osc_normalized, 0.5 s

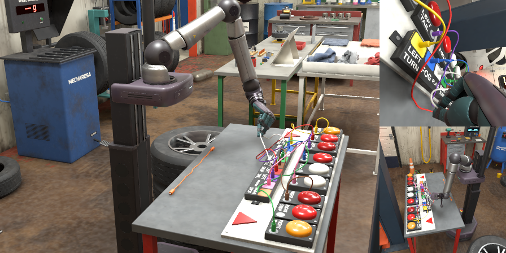R 442 167 89, -13 -60 -79, 96 -27 5, 0, tips 18 38 126, 18 48 125, 6 45 63, -10 43 56, -22 42 51. Base. Camera 877 -1640 764, -37 87 -33, 92 38 -2

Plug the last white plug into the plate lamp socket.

[0.096, -0.146, 0.432, 0.004, 0.006, -0.044, 0.99, 0.000, 0.000, 0.000, 0.000, 0.000, 0.000, 0.000, 0.000, 0.000, 0.000, 0.000, 0.000, 0.000, 0.000, 0.000, 0.000, 0.000, 0.000]
